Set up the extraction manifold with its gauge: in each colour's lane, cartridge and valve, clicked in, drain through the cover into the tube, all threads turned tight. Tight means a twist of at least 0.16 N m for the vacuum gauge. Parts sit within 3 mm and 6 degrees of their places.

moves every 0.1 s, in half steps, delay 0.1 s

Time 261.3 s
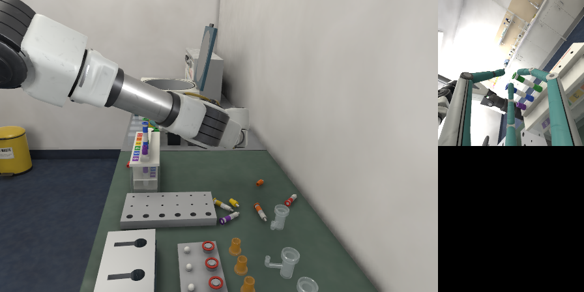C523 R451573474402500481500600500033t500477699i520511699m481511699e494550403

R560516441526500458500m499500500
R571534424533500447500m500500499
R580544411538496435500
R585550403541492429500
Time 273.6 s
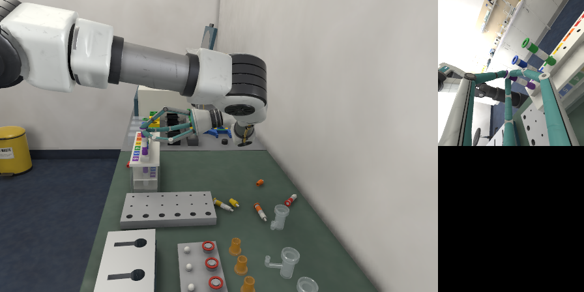C523 R449580453404522482521598505012t500483699i509497697m490496697e510525385

hold
R500516498t500535486i465489482m535490482
R502516498t500530489i470493487m530493486
Rt500526491i475495489m526495489
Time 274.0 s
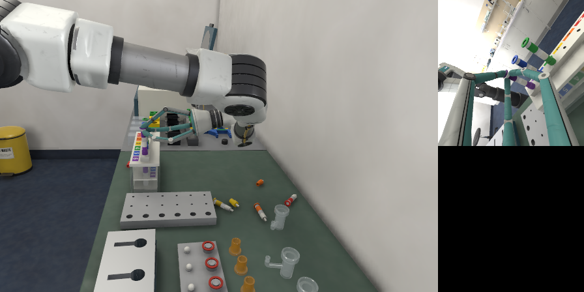C523 R449580453404522482521598505013t500483699i509495696m490495697e510525385

Rt500519494i482496493m518496493
Rt500507498i494499498m506499498
Rt500501500i501500500m499500500
Rt500501500i501501500m499501500
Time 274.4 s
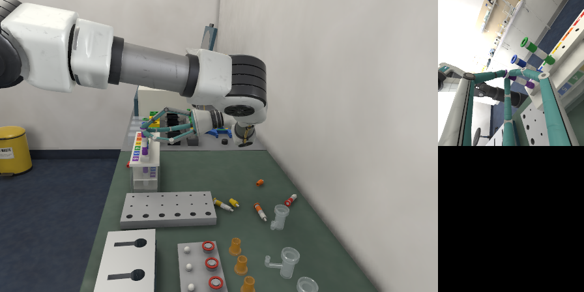C523 R450581453404522482521598505014t500481699i510495697m490495697e510525385

Rt500502499i502502500m499503500
Rt500503499i502502500m498503500
R494502495t500503498i503502500m497502500
R496492496t500501499i507509502m492509502
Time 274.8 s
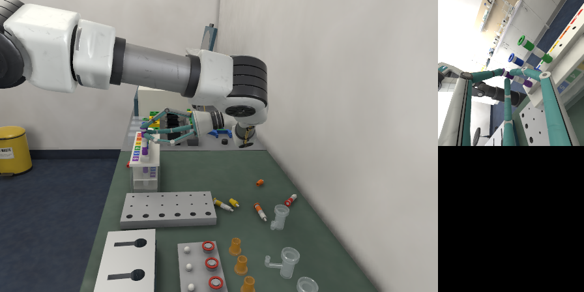C523 R450582453404523482522597505021t500475700i512496697m488496697e510525385

R496482496t500501499i507511502m493511502
R496470496i505510502m495510502
R496466496i502506501m498506501
R498474498i501504501
